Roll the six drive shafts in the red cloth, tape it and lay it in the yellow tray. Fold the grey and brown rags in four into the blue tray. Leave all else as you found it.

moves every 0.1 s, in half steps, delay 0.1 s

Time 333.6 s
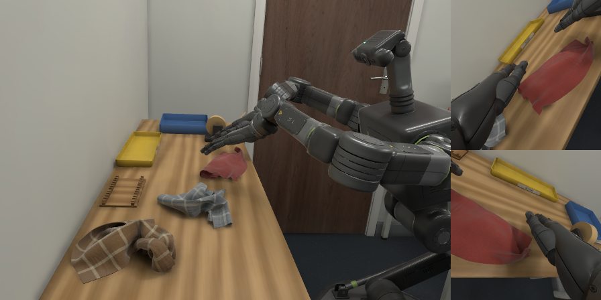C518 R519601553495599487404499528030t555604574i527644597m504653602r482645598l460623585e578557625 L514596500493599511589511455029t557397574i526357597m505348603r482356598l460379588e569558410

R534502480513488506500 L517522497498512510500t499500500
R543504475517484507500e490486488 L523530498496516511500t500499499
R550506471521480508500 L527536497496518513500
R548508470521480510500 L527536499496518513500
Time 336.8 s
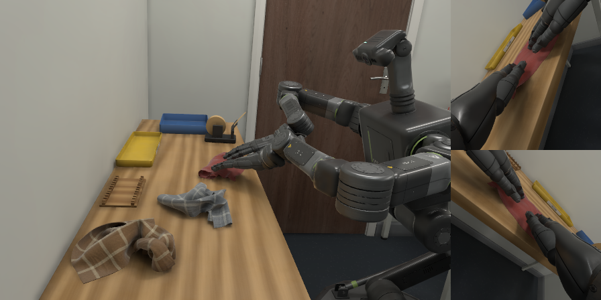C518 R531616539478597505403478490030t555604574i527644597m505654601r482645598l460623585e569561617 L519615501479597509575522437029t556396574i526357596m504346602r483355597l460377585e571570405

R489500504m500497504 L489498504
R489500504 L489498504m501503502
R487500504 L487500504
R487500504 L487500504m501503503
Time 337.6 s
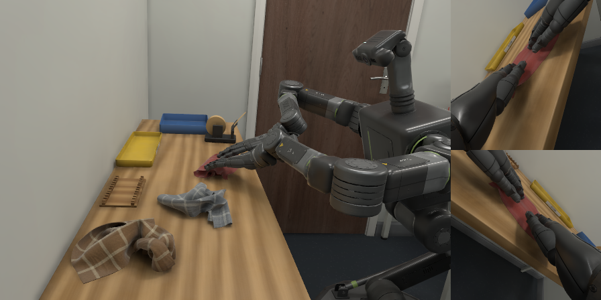C518 R525616541477597505403478490030t555604574i527644597m504653602r482645598l460623585e570560619 L513616502479597509575522437029t556396574i526357596m505346601r483355597l460377585e569570408

R487500504 L489500502
R489500504 L489500502
R491500502m500496504 L491500502
R496500501 L496500501m499503504
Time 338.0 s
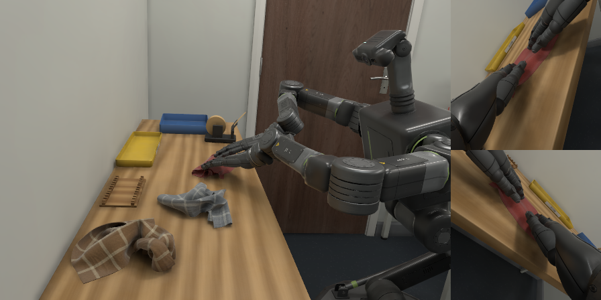C518 R523615541477597505403478490030t555604574i527644597m505653601r482645598l460623585e571561619 L511615503479597509575522437029t556396574i526357596m505347601r483355597l460377585e568570410

hold
Rm500497504
hold
hold
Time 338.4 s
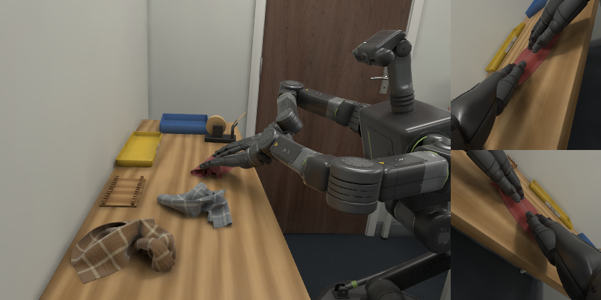C518 R522615542477597505403478490030t555604574i527644597m505653602r482645598l460623585e571561619 L510615503479597509575522437029t556396574i526357596m504346602r483355597l460377585e567570410

Rm500496505
hold
R500500500 L500500500
R498500500 L498500500
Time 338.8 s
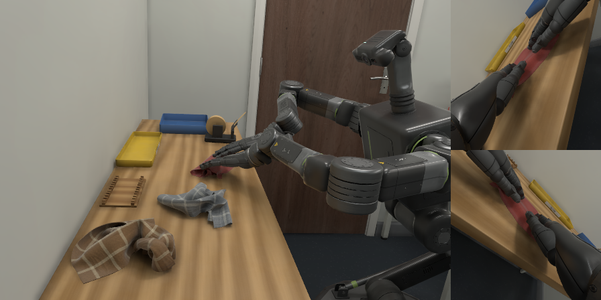C518 R522615542477597505403478490030t555604574i527644597m504654602r482645598l460623585e571561619 L510615503479597509575522437029t556396574i526357596m504346602r483355597l460377585e567570410

R494500501 L496500501
R491502502 L491500502
R489502504 L489500504
R489502504m500496504 L489500504
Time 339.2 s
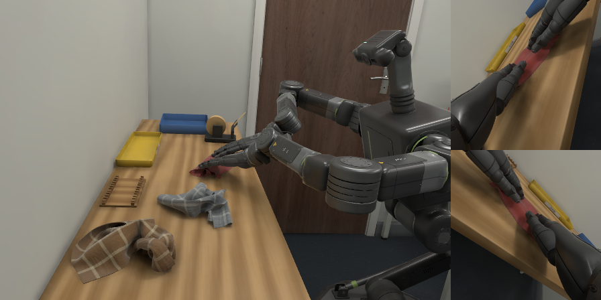C518 R521615542477597505403478490030t555604574i527644597m504653602r482645598l460623585e571561619 L509615504479597509575522437029t556396574i526357596m504346602r483355597l460377585e567570411

R489500504 L489500502
R489500504 L489500502
R489500502 L489500504
R489500502 L489500504
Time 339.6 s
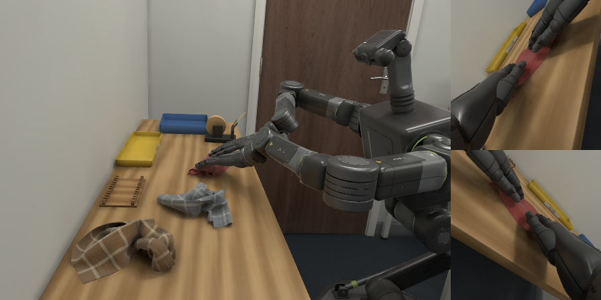C518 R518615543477597505403478490030t555604574i527644597m504653602r482645598l460623585e571561620 L506615505479597509575522437029t556396574i526356596m504347602r483355597l460377585e566570412

R489500502 L489500502m501503503
R491500502 L492498501i501500501
L496498501m501502502
R500498500m501499501 Lm500501501
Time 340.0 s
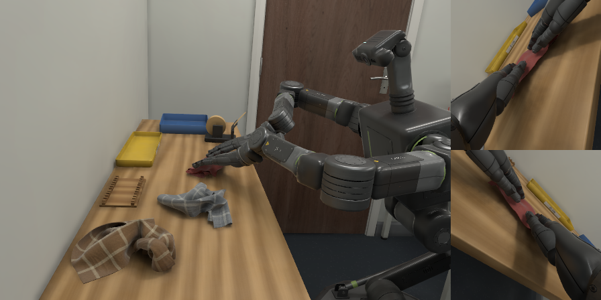C518 R516616544478597505403478490029t555604574i527644596m504651604r482645598l460623585e571561620 L504616505479597509575522437029t556396574i527356596m505348604r483355597l460377585e565570414

Ri500499501 Li500502502m499500500
Rm501500500 Lm500499500
Rm500501499 Li500501501m500499499
Ri499499501 Li500501500
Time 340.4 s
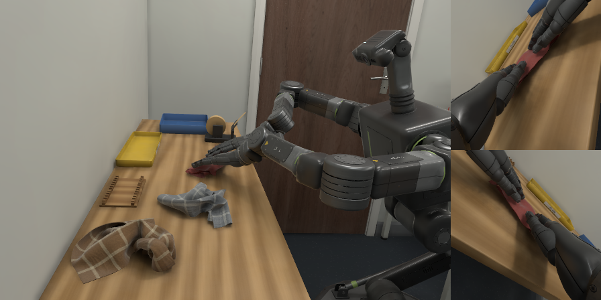C518 R516616544478597505403479490029t555604574i527644596m505651604r482645598l460623585e571561620 L504615505479597509575522437029t556396574i527356597m504348603r483355597l460377585e565570414

Rm500501499
Ri499498501m500501498 Lm500501500
Lm500501500
Lm500500499
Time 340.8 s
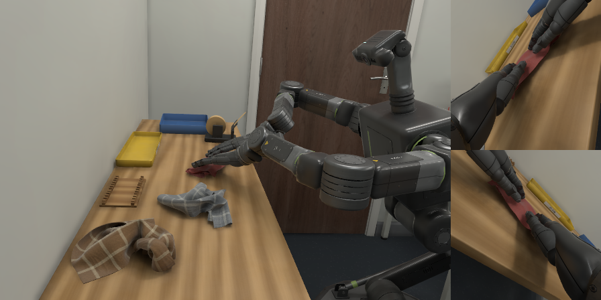C518 R516616544478597505403479490029t555604574i527644596m505652603r482645598l460623585e571561620 L504615506479597509575522437028t556396574i527357596m504349606r483355597l460377585e565570414

R500494498i500499502 L502498498m500496493
R500490498i500498503 L502492498m500496492
R502482498i500499502 L502484498m501496492
R504478499i500501500 L502478498m500499496
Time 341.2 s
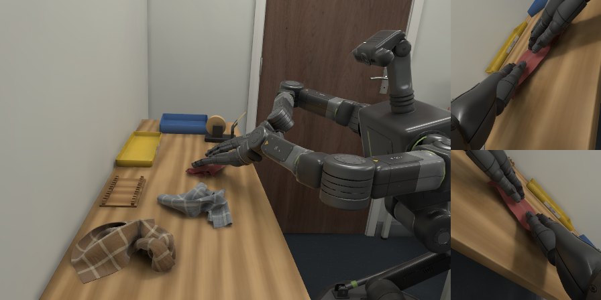C518 R515615544478598505403479490029t555604574i526642598m505653602r482645598l460623585e571561620 L504615505479597509575521437029t556396574i527357597m504347603r483355597l460377585e565569414

R511478498i500502498 L509476498i500499500m500500501e500482498
R519480497 L519478497m500499501
R529480497i500501498 L527482495m500501502
R535480496i501502497 L536480492
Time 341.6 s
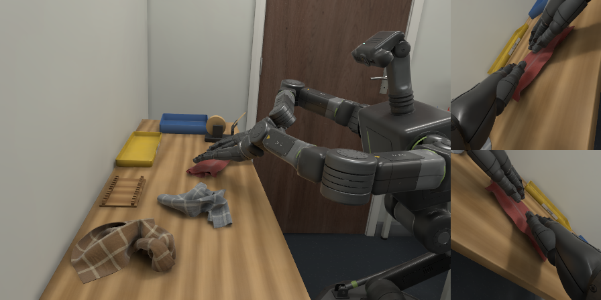C518 R517611543478598505403479490029t555604574i526642599m505653602r482645598l460623585e572559620 L505611505480598508575521437030t556396574i527356596m504346600r483355597l460377585e566566413

R539482497i501502497 L538482491
R538484495 L536484492
R529488495e502488498 L528488493
R519492497 L519492495
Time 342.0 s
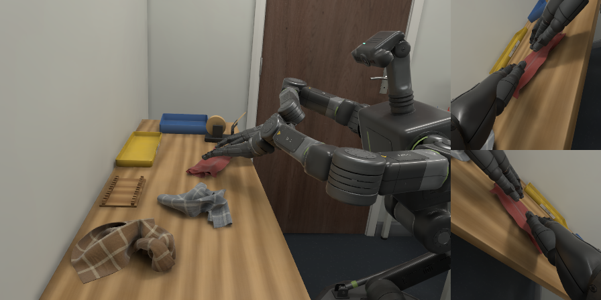C518 R525608543478597505403479490028t555604574i527641600m505653602r482645598l460623585e573558621 L512608504479597508575521437029t556396574i527356597m504347601r483355597l460377585e568565410

L511496498
R504500499
hold
hold
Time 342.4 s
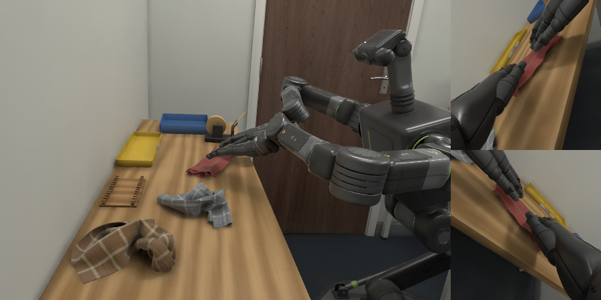C518 R527607543478598505403479490028t555604574i527641600m505653602r482645598l460623585e574556621 L515607503480598508575521437029t556396574i527356597m504347601r483355597l460377585e569564409

R500502500502500500500 L500502500
R498508500 L498508500500500502500
R496518499504500501500 L496518499497500504500
R494524499504500501500 L494524501
